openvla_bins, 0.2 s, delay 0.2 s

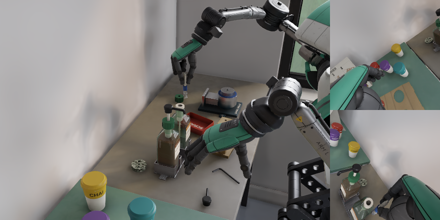R 64 -99 1238, 4 92 38, -99 10 -13, 0, tips 15 35 125, 16 53 126, 7 43 66, -10 41 60, -21 41 54. L 114 122 782, 0 86 51, 96 14 -25, 96, tips 15 12 123, 21 -106 124, 4 -106 125, -13 -107 122, -28 -104 102. Base. Camera 818, 0 -86 -51

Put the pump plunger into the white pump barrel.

127 129 127 128 127 126 0 128 128 128 128 128 128 128 128 128 128 128 128 128 128 128 128 128 128 128 128 128 255 128 128 128 128 128 128 128 128 128 128 128 128 128 128 128 128 128 128
